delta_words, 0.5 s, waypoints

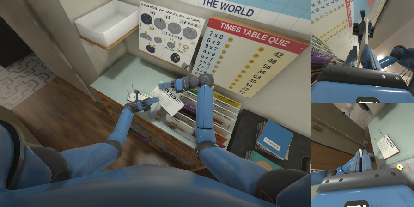R 34 543 449, -90 39 21, 42 61 67, 8. L 17 604 404, 83 -56 -1, -42 -61 -67, 32. Base. Camera 821, 0 85 52, 100 0 0

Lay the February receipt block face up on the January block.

R right 0 tipaway 0 open 20 L right 2 up 1 tipaway 0 close 32 B499501500
